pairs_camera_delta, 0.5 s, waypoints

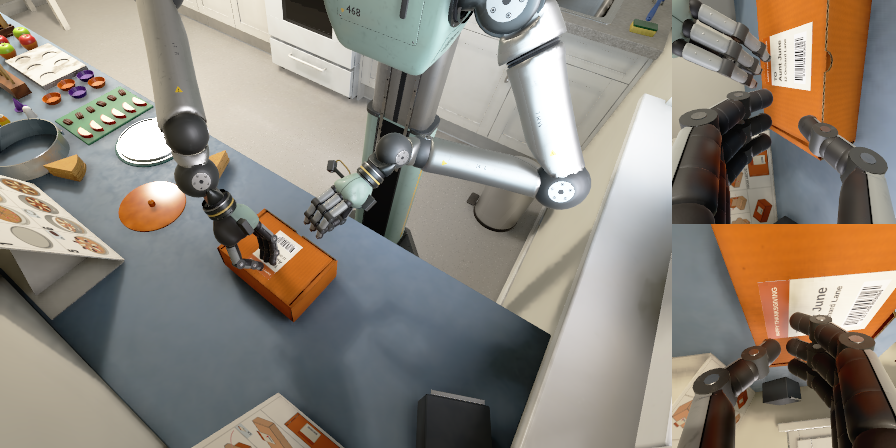R -163 80 795, 39 71 58, 59 -68 44, 4, tips 0 -12 145, 23 14 150, 0 10 146, -23 10 146. L -37 7 816, -69 71 15, 40 20 89, 23, tips 0 22 145, 23 -19 147, 0 -19 147, -23 -18 147. Base. Camera 1672, 3 -58 -81

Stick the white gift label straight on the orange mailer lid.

R: position x=-15 y=+11 z=+12 rotation rx=+9.2 ry=-22.0 rz=+20.1 grip=+1 thumb thumb_x=+0 thumb_y=+0 thumb_z=+0 index index_x=+0 index_y=-4 index_z=-3 middle middle_x=+0 middle_y=+1 middle_z=+0 ring ring_x=+0 ring_y=+1 ring_z=+0 | L: position x=+86 y=+51 z=-67 rotation rx=-0.5 ry=+8.3 rz=+12.8 grip=-2 thumb thumb_x=+0 thumb_y=-2 thumb_z=-1 index index_x=+0 index_y=+0 index_z=+0 middle middle_x=+0 middle_y=+0 middle_z=+0 ring ring_x=+0 ring_y=+0 ring_z=+0 | base forward=+0 left=+0 turn_left=+0.0
